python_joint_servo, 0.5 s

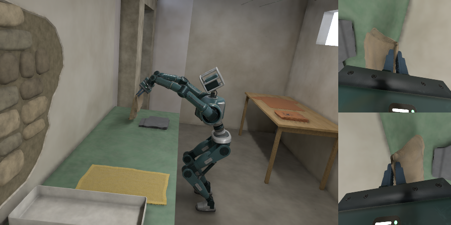R joints 123 12 -112 50 -81 67 -52, 697 -120 303, 65 0 -76, -76 0 -65, 7. L joints 126 5 -123 45 -68 64 126, 700 97 303, 65 1 -76, 76 0 65, 8. Torso joints 259. Base. Camera 358 2227 866, 2 -95 -31, -99 -6 10
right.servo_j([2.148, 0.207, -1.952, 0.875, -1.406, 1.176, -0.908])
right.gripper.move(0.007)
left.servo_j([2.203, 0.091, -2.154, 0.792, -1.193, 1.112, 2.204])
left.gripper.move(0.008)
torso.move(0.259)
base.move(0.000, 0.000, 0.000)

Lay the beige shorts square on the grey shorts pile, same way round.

right.servo_j([2.150, 0.208, -1.953, 0.880, -1.409, 1.174, -0.904])
right.gripper.move(0.005)
left.servo_j([2.206, 0.093, -2.155, 0.797, -1.195, 1.109, 2.207])
left.gripper.move(0.006)
base.move(0.000, -0.010, 0.000)
